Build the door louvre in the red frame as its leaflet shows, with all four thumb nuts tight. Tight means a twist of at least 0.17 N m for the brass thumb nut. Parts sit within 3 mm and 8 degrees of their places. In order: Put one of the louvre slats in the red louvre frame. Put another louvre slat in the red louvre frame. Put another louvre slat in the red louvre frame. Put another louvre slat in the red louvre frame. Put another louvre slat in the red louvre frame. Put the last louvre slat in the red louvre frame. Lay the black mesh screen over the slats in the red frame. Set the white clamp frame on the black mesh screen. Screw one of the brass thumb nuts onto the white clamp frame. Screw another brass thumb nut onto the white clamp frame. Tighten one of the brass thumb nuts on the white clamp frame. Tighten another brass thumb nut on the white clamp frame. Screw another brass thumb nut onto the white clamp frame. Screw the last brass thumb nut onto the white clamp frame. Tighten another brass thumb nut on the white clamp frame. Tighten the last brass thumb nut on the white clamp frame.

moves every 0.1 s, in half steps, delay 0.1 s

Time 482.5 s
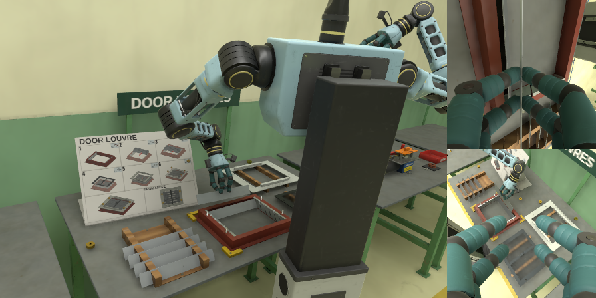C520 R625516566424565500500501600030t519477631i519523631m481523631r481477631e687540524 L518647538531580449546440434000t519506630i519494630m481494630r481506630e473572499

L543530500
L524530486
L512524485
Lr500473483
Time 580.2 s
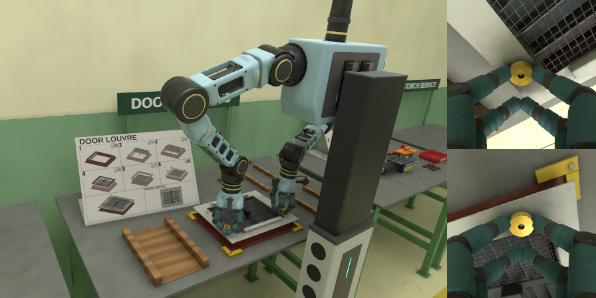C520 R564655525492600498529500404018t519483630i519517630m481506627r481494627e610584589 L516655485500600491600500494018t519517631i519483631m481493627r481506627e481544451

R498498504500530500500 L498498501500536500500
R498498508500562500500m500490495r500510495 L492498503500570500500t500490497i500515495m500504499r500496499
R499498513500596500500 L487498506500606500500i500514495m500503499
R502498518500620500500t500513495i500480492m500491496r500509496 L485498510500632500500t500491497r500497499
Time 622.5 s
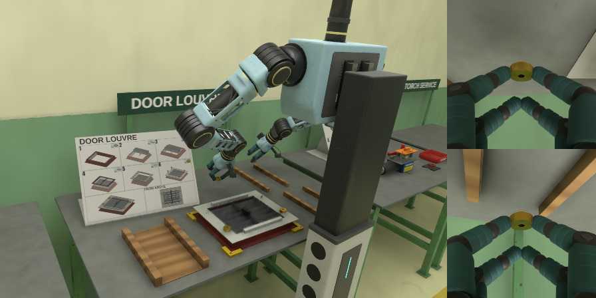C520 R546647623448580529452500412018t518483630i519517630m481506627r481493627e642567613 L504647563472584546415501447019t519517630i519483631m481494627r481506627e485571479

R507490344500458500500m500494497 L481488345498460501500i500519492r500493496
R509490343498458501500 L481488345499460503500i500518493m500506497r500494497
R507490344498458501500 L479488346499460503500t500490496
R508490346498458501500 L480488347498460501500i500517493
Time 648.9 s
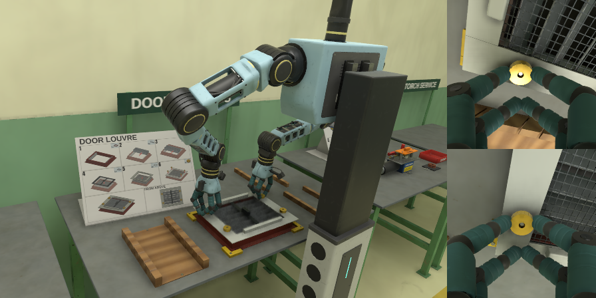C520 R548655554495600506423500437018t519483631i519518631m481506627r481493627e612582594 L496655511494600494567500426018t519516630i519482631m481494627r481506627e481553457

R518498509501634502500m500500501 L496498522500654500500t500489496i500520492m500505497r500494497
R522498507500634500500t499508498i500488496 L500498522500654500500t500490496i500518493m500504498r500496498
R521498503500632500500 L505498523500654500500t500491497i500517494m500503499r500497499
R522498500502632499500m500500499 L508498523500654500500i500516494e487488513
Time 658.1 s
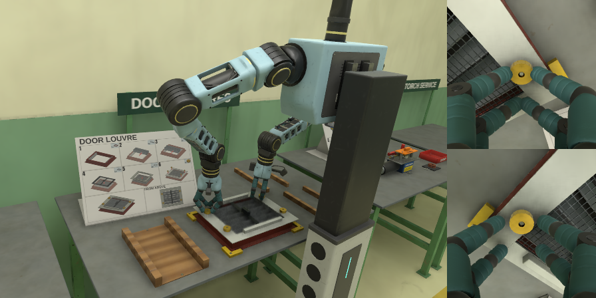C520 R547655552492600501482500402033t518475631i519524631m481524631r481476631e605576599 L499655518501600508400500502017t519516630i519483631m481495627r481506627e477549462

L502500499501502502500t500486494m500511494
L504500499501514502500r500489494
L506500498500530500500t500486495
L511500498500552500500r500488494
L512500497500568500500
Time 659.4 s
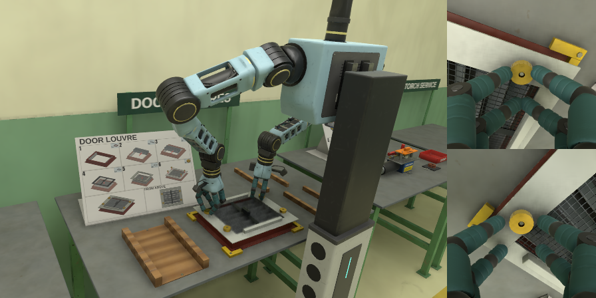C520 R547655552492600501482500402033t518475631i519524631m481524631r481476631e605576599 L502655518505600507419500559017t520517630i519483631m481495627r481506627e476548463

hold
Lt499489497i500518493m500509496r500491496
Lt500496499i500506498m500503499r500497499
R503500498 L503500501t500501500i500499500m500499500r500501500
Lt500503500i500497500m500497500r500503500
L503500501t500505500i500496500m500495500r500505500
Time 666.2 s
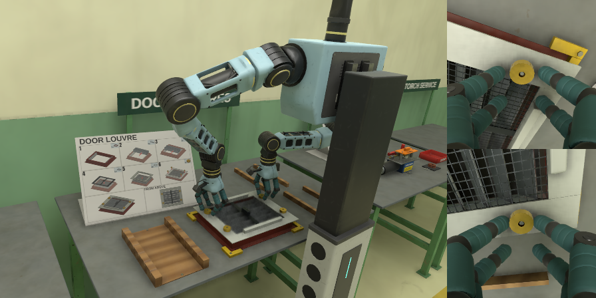C520 R555655553508600503455501589022t518481632i519519632m481518631r481485631e623592574 L502655518505600507419500559034t519525631i519475631m481476631r481524631e476549463

Ri500498499m500498499r500501500
Rt500512496i500485494m500487495r500512495
Rt500520492i500472487m500476488r500523488
Rt500522490i500468484m500474486r500526486
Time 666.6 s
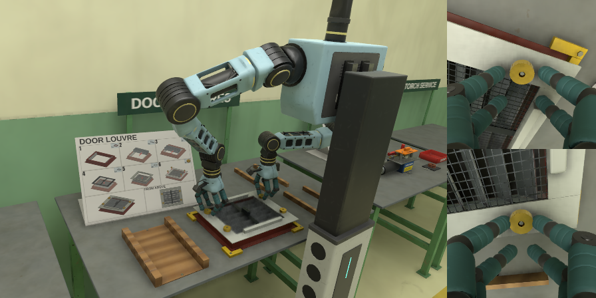C520 R555655553508600503455501589019t518483631i519518631m481507627r481494627e623592574 L502655518505600507419500559034t519525631i519475631m481476631r481524631e476549463

R502498499500502500500t500520491i500471485m500484491r500515491
R503498498500512500500t500518492i500473487m500487493r500513493
R503500498500524500500t500517493i500475488m500489494r500511494
R504500495501538502500t500516493
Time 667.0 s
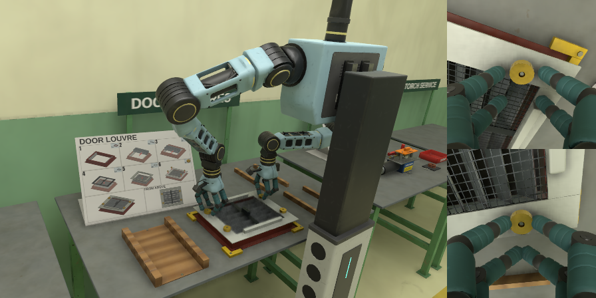C520 R555655552508600503462501592018t518483631i519517631m481506627r481495627e624592573 L502655518505600507419500559034t519525631i519475631m481476631r481524631e476549463

R504500492501550502500i500476489m500490495r500510495
R504500492500554500500t500515494
R504500492500554500500e506504477
R503500493500548500500
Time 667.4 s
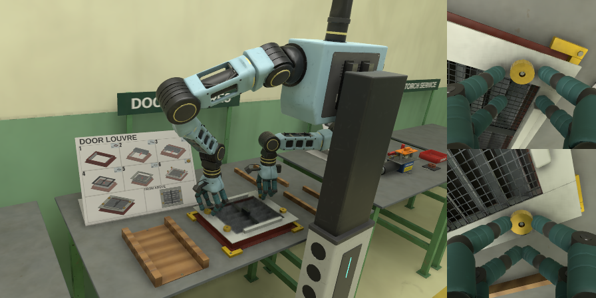C520 R555655551509600500489500599017t518484631i519517631m481506627r481495627e625593568 L502655518505600507419501559034t519525631i519475631m481476631r481524631e476549463

R503500493500542500500i500477490
R503500493500536500500
R504500495500530500500
R502500496500522500500
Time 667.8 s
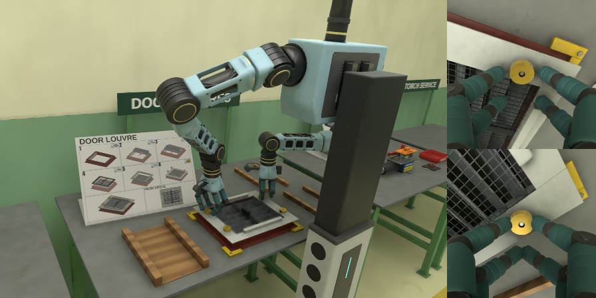C520 R555655550509600499506501600017t517484631i519517631m481506627r481495627e625593566 L502655518505600507419501559034t519525631i519475631m481476631r481524631e476549463

R503500498500514500500
hold
hold
hold
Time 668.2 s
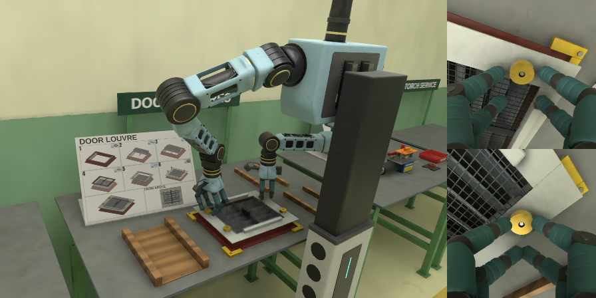C520 R555655550508600499512500599017t517483631i519517631m481506627r481495627e626593565 L502655518505600507419501559034t519525631i519475631m481476631r481524631e476549463

Rt501511496i499482493m500493496r500507496 L503490501t500506500i500494500m500494500r500506500
Rt500504499i500494498m500497499r500502499 L502482499
Rt500499500i500501500m500501500r500499500 L501464497500498500500
Rt500497500i500503500m500503500r500497500 L497452495501494497500
Rt500495500i500505500m500505500r500495500 L483446485499480491500
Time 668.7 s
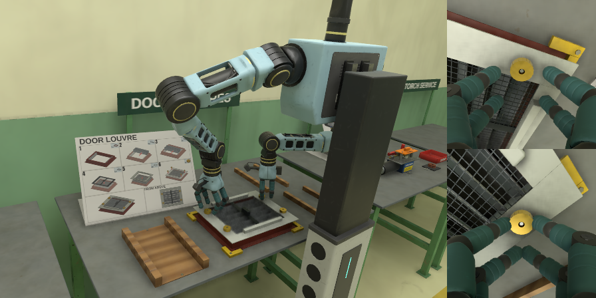C520 R555655550508600499512500599022t517481631i519519631m481508628r481493627e626593565 L501651517506600507419501558045t519530631i519470631m481470631r481530631e476546461

R502500499500502500500t501492500i500508500m500512502r500487502 L468448473499462484500
Rt501495500i500508500m500513503r500486503 L452456460498442475500
R502498499t501496500i500509500m500512503r500487503 L440462449498428468500
R503490501t501494500i500512500m500513502r500487502 L432466444498420465500
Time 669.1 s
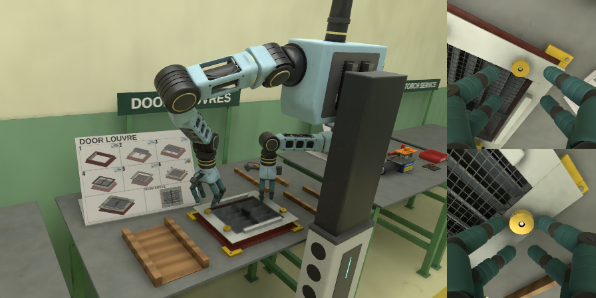C520 R555655550509600499513500599034t518475631i519525631m481519630r481482629e626593565 L497644513513599508409509540045t519531631i519469631m481470631r481530631e477536454

R503478501t501495500r500490501 L429466444500418464500
R504460502499496503500i500502500 L432468449501424468500
R509448506499490506500i500498500 L441470455501434473500
R518446517498472516500i500496500 L456478467501450480500
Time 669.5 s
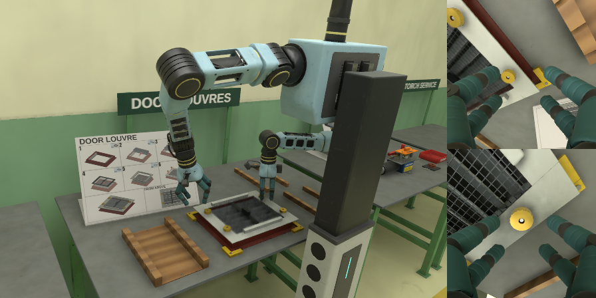C520 R555652550508600498512501599048t519470631i519534631m481529631r481471631e627593565 L486639505527595515404527499045t519531631i519469631m481470631r481530631e480527448

R529452526495456525500m500501500 L471484478502464484500
R540460536493440533500e586482575 L487490487
R546464541492430539500 L497494495499490496500
R549468544492424542500
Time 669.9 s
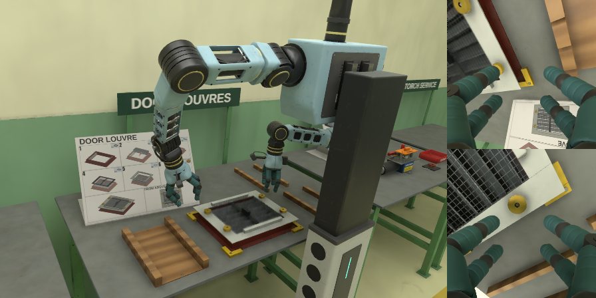C520 R560644555493600496483503599045t519470631i519531631m481530631r481470631e639591575 L481637501531593522408535481045t519531631i519469631m481470631r481530631e481525447

R549468544492422542500 L502498499
R545472542490426540500
R542474537492434534500
R533480531493448529500
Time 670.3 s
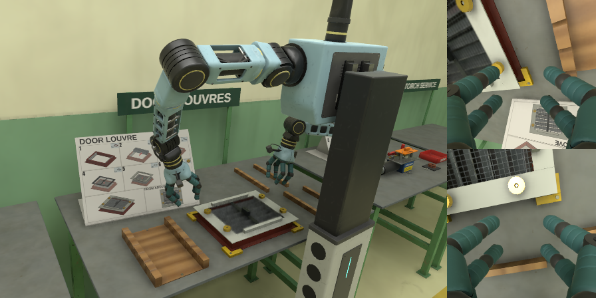C520 R566639561475596485446499584045t519470631i519530631m481530631r481470631e654582588 L481637501531593521408535480045t519531631i519469631m481470631r481530631e481525447

R524484522494464521500
hold
R508496504499490506500
hold
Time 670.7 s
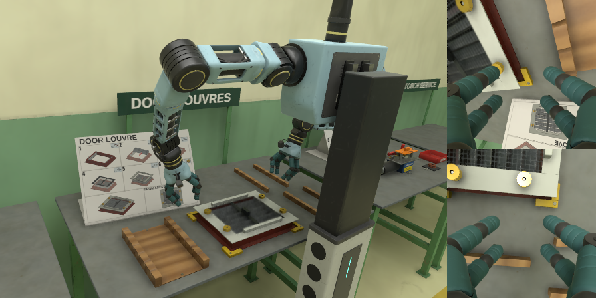C520 R569637564470593478434496575045t519470631i519530631m481530631r481470631e660577593 L481637501531593521408535480045t519531631i519469631m481470631r481530631e481525447

R503500501
hold
hold
hold
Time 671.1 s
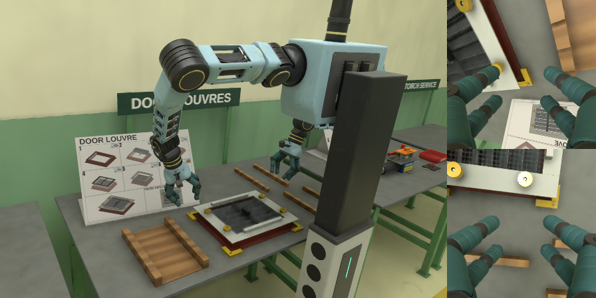C520 R569637564470593478433495574045t519470631i519530631m481530631r481470631e660577593 L481637501531593521408535480045t519531631i519469631m481470631r481530631e481525447

hold
hold
hold
hold
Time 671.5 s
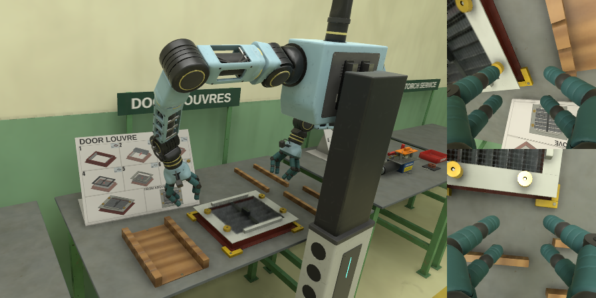C520 R569637564470593478433495574045t519470631i519530631m481530631r481470631e660577593 L481637501531593521408535480045t519531631i519469631m481470631r481530631e481525447

hold
hold
hold
hold
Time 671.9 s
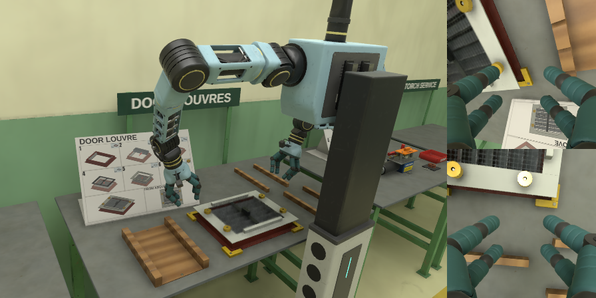C520 R569637564470593478433496574045t519470631i519530631m481530631r481470631e660577593 L481637501531593521408535480045t519531631i519469631m481470631r481530631e481525447

done
